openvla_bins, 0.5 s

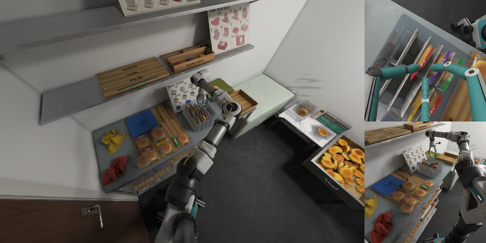R 188 -124 1084, 12 73 68, -89 38 -26, 23, tips 0 -18 199, 16 9 200, -16 9 200. Base. Head -68 56. Camera 1054, 0 -55 -84

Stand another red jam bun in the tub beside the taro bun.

131 152 162 117 139 130 34 128 128 128 128 128 128 128 128 128 128 128 128 128 128
